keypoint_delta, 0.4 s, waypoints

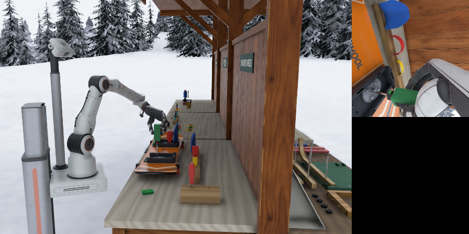R -120 449 2026, 2 69 -72, 100 2 4, 36, tips 19 36 176, 30 92 177, 6 93 177, -18 93 173, -39 93 155. Base. Camera 677, 0 17 99, 100 0 0

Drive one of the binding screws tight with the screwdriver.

R499511498512499500482499499t505532491i500486496m500492498r500496499l501498500 B500500500
